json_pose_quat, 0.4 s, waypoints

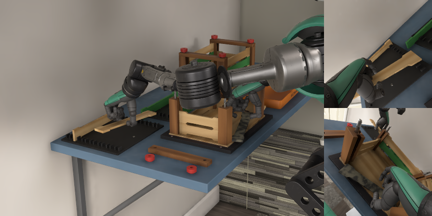R 358 -17 40, -1 -2 -100, 96 28 -1, 22, tips 16 21 107, 17 73 108, 6 43 74, -10 40 66, -21 39 59. L 653 212 44, 0 0 -100, -99 14 0, 13, tips 18 -27 106, 18 -65 108, 6 -45 63, -10 -43 56, -22 -42 51. Base. Camera -284 1435 667, 51 -79 -35, -84 -54 -3
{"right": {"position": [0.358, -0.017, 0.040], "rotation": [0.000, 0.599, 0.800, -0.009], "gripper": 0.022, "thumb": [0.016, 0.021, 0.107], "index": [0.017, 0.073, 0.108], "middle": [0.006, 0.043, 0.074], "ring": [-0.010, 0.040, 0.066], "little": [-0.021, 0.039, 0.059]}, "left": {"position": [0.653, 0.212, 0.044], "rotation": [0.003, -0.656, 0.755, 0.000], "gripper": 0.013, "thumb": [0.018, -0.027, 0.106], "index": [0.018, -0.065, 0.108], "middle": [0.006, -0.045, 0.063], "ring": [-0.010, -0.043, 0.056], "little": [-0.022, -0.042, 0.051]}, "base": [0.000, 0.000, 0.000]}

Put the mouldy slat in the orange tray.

{"right": {"position": [0.361, -0.019, 0.011], "rotation": [0.003, 0.606, 0.795, -0.004], "little": [-0.022, 0.039, 0.059]}, "left": {"position": [0.653, 0.212, 0.045], "gripper": 0.000, "thumb": [0.017, -0.029, 0.105], "index": [0.019, -0.060, 0.105], "little": [-0.021, -0.042, 0.052]}}
